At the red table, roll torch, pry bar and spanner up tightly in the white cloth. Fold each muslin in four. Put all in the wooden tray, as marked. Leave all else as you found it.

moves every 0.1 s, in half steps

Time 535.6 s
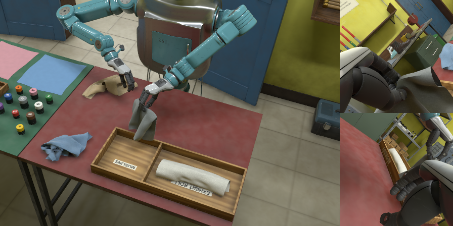C545 R470788579522594474558466426036t515522625i521572626m504572625e393752659 L491766522465588467567548557000t515459622i521444625m505443624e578690566

L478508466489476509500e474536480
L476506468489478509500e474540480
L476506468489478509500e478546479
L476506468489476509500e474550480
L478508466489476509500e474552480
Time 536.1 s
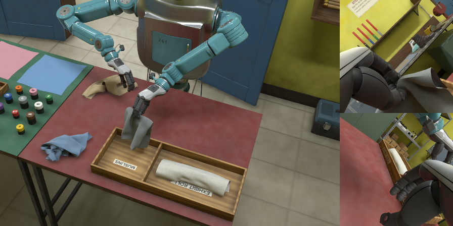C545 R470788579522594474558466426036t515522625i521572626m504572625e393752659 L486768512468581452549558565000t515459622i521444625m505443624e572701561

L478506466488478510500e472554484
L478508466489478509500e469556487
L478506466489478509500e468558490
L478508469489478509500e468560492
L480506472491480508500e469552497
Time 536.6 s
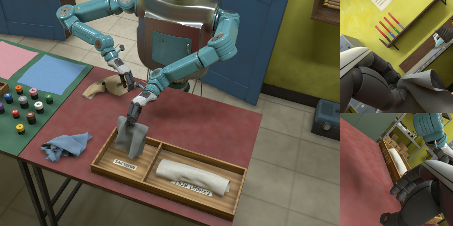C545 R470788579522594474558466426036t515522625i521572626m504572625e393752659 L480769503473574438530568567000t515459622i521444625m505443625e564715558

L482504478492486506500e474540500
L490502488495492504500e483522501
Le494510499
hold
hold
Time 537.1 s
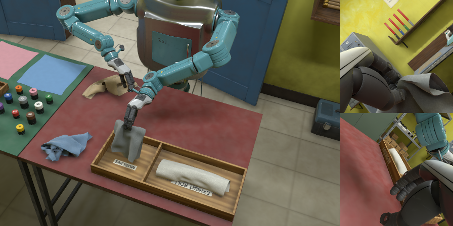C545 R470788579522594474558466426036t515522625i521572626m504572625e392752659 L478770500476571434524571567000t515459622i521444625m505443625e560721558

hold
hold
hold
hold
hold
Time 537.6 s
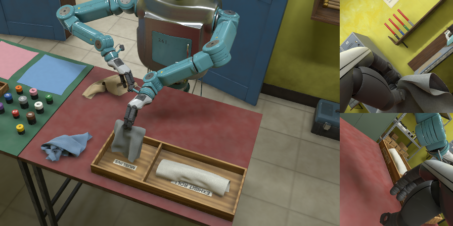C545 R470788579522594474558466426036t515522625i521572626m504572625e392752659 L478770500476571434524571567000t515459622i521444625m505443625e560721558

hold
hold
hold
hold
hold
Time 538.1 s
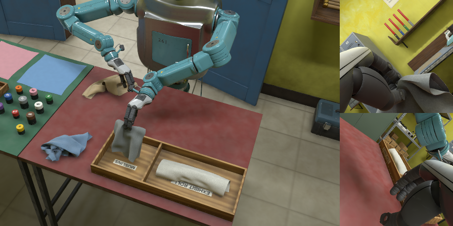C545 R470788579522594474558466426036t515522625i521572626m504572625e392752659 L478770500476571434524571567000t515459622i521444625m505443625e560721558

hold
hold
hold
hold
L496500488498500501500e502516499
L493502475497500500500e500532497
